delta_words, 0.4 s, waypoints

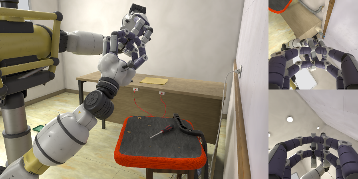R -12 35 926, 33 -69 65, 74 61 27, 0, tips 29 -12 210, 29 11 210, -29 15 211, -29 -16 211. L -11 71 956, -8 48 -87, 67 -62 -41, 13, tips 29 19 210, 29 -19 210, -29 -20 211, -29 19 210. Camera 1274, 0 28 96, 100 -1 0

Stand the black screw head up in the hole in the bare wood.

R right 0t500500500i500498499m500496498r500505498 L left 1 down 1 near 3 tipaway 0t500500500i500500500m500500500r500500500
